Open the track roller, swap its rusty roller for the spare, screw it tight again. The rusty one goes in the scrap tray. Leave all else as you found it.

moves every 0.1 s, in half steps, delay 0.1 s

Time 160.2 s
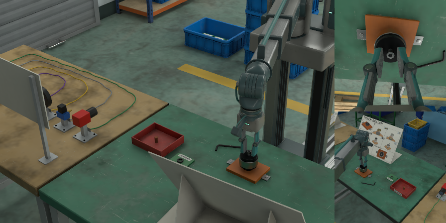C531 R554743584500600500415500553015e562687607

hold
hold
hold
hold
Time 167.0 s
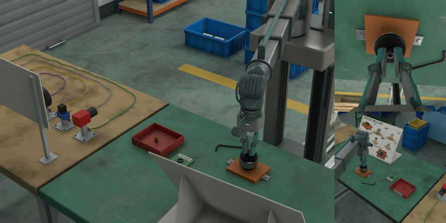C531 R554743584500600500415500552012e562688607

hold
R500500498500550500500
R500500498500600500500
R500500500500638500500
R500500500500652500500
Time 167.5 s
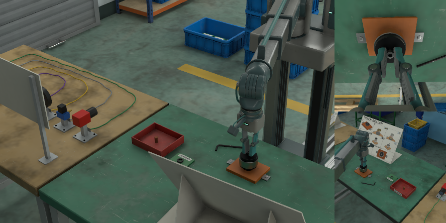C531 R554743584500600500436500577012e562688607

R500500500500656500500
R500500500500656500500
R500500500500656500500
R500500500500656500500
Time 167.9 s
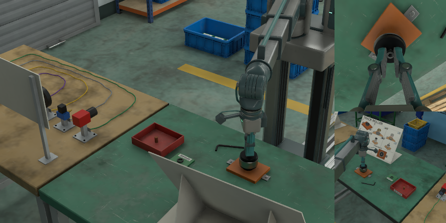C531 R554743584500600500519500598012e562688607

R500500500500656500500
R500500500500656500500
R502500500500656500500
R502500500500656500500
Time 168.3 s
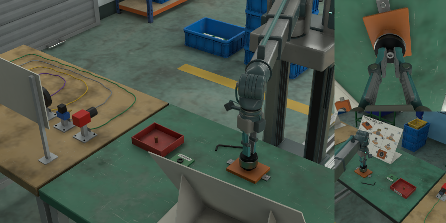C531 R554744584500600500588500547012e562688607

R502500500500656500500
R502500500500656500500
R502500500500656500500
R502500500500656500500
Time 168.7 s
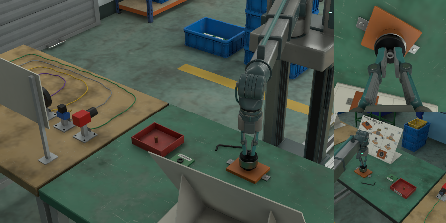C531 R554744584500600500592500460012e562688607

R502500500500656500500
R502500500500656500500
R502500500500656500500
R502500500500656500500
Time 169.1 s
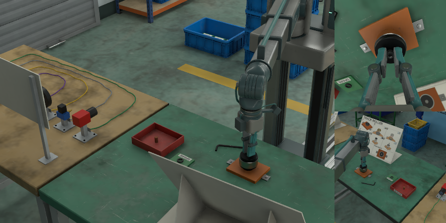C531 R554744584500600500526500404012e562688607

R502500500500656500500
R502500500500656500500
R502500500500656500500
R502500500500654500500
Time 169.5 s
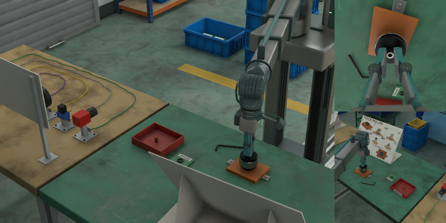C531 R554744584500600500441500419012e562688607

R502500500500642500500
R502500498500624500510
R502500498500598500507
R502500498500562500500
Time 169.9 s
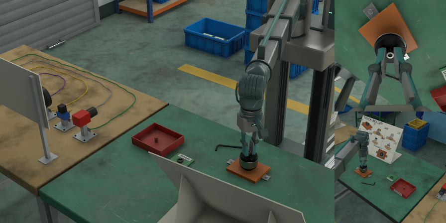C531 R554744584500600500401500485012e562688607

R502500498500492500500
R500500500500422500500
R500500502500372500500
R500500500500352500500
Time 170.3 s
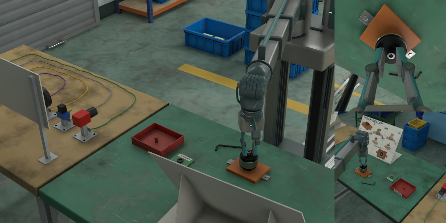C531 R554744584500600500403500477019e562688607

R500500500500346500500
R500500500500344500500
R500500500500344500500
R500500500500344500500
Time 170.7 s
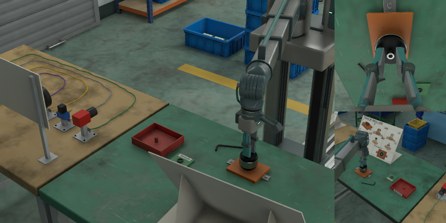C531 R554744584500600500456500410019e562688607

R498500500500344500500
R498500500500344500500
R500500500500344500500
R500500500500344500500
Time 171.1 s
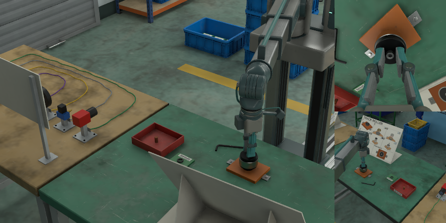C531 R554744584500600500542500409019e562688608

R500500500502344500500
R500500500502344500500
R500500500500344500500
R500500500500344500500
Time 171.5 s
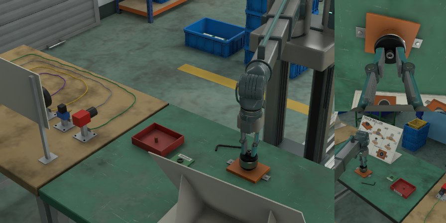C531 R554744584500600500597500476019e562688607

R500500500500344500500
R500500500500342500500
R500500500500342500500
R500500500500344500500
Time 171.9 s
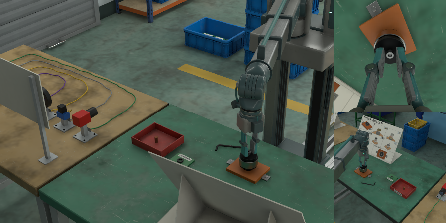C531 R554744584500600500579500561019e562688607

R500500500500344500500
R500500500500344500500
R500500500500344500500
R500500500500344500500
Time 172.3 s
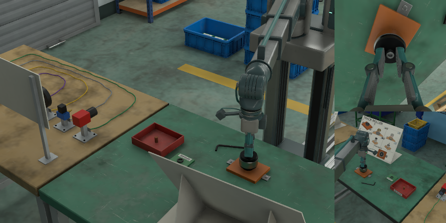C531 R554744584500600500502500600019e562688607

R500500500500344500500
R500500500500352500487
R500500500500392500500
hold
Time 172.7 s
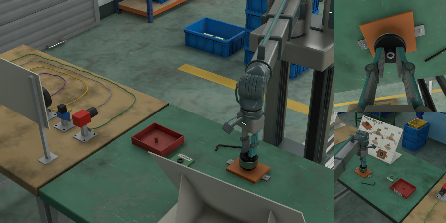C531 R554744584500600500425500566019e562688607

hold
hold
hold
hold
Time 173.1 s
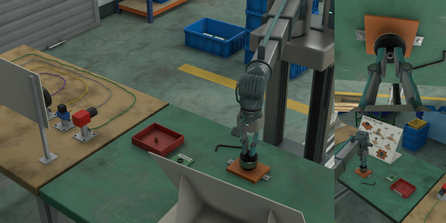C531 R554744584500600500415500553012e562688607

hold
R502500500498550500500
R502500500498598500500
R502500500500638500500
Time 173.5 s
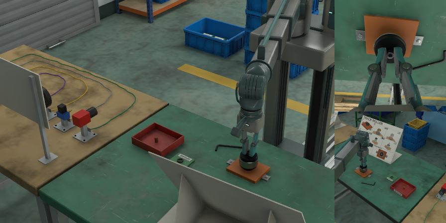C531 R554744584500600500423500563012e562688607

R502500500500650500500
R502500500500654500500
R502500500500656500500
R502500500500656500500
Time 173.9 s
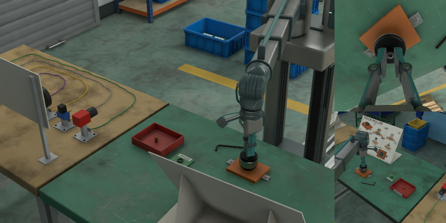C531 R554744584500600500508500600012e562688607

R502500500500656500500
R502500500498656500500
R502500500498656500500
R502500500500656500500
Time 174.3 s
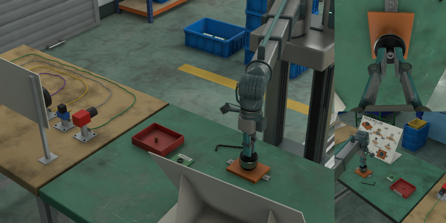C531 R554744584500600500583500556012e562688607

R502500500500656500500
R502500500500656500500
R502500500500656500500
R502500500500656500500
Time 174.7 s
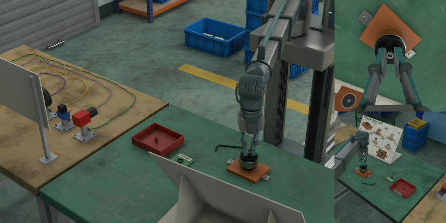C531 R554744584500600500598500482012e562688607

R502500500500656500500
R502500500500656500500
R502500500500656500500
R502500500500658500500
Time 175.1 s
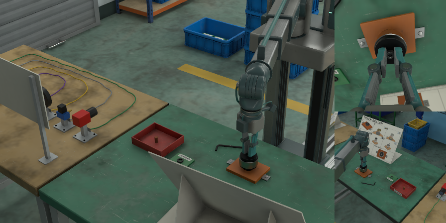C531 R554744584500600500547500412012e562688607

R502500500500658500500
R502500500498656500500
R502500500498656500500
R502500500500656500500
